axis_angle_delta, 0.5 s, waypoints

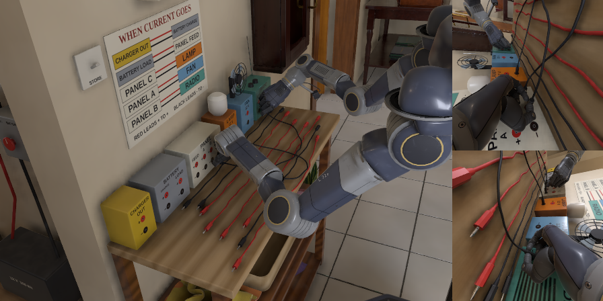R 650 -405 27, 64 -7 -77, 12 99 0, 0, tips 16 36 105, 18 57 108, 6 46 62, -10 44 55, -23 42 50. L 651 -35 35, 67 -3 -74, 5 100 0, 1, tips 20 -34 108, 19 -55 106, 7 -45 63, -10 -43 55, -22 -42 51. Base. Camera 61 919 757, 43 -74 -52, -88 -46 -7

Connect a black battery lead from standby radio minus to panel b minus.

right position: -0.9 0.0 -0.2; rotation: 0.01 0.99 -0.15 0.1; gripper: 0.0; thumb: 0.2 0.9 -0.4; index: 0.2 -0.9 -0.5; middle: 0.0 0.0 0.0; ring: 0.0 0.0 0.0; little: 0.0 0.0 0.0
left position: 0.2 0.1 -0.1; rotation: 0.43 -0.36 0.83 0.1; gripper: 0.0; thumb: 0.2 -2.2 -1.5; index: 0.3 1.5 -0.9; middle: 0.0 0.0 0.0; ring: 0.0 0.0 0.0; little: 0.0 0.0 0.0
base: 0.0 0.0 0.0
